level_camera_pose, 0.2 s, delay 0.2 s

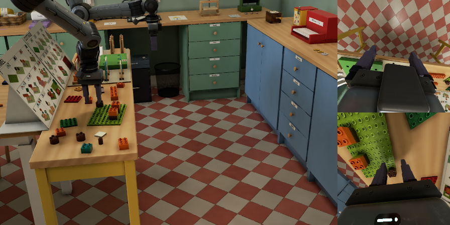R -330 573 1474, 0 100 0, -100 0 5, 39. L -98 495 2015, 0 100 0, 9 0 -100, 94. Base. Camera 1389, -2 40 92, 100 4 0
R418643619500600500400500505039 L475624754500600500509500400094 B500500500

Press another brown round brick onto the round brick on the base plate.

R409642597500600500400500510042
